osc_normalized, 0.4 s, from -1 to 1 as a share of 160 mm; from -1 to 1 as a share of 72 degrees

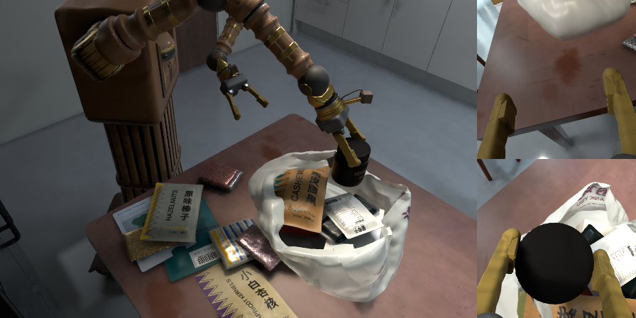R 680 -334 180, 59 -18 -79, -28 -96 0, 80. L 407 -55 94, 60 -66 -45, -74 -67 0, 100. Camera 447 -1068 787, -6 74 -67, 100 8 0

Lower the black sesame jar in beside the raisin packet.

[0.001, 0.003, -0.240, 0.000, 0.000, 0.000, -0.41, 0.000, 0.000, 0.000, 0.000, 0.000, 0.000, -1.00]
